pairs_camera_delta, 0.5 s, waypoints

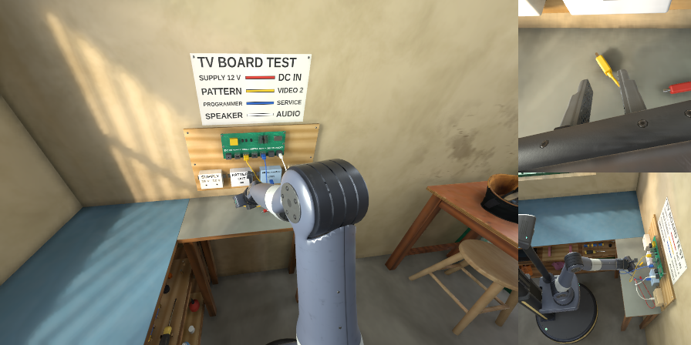R -77 125 774, -35 26 90, 87 -25 41, 34. Base. Head -8 32. Camera 1358, 0 -85 -53

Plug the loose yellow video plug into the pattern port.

position x=-1 y=-1 z=+0 rotation rx=-2.3 ry=+2.6 rz=+6.5 grip=+13 | base forward=+0 left=+0 turn_left=+0.0
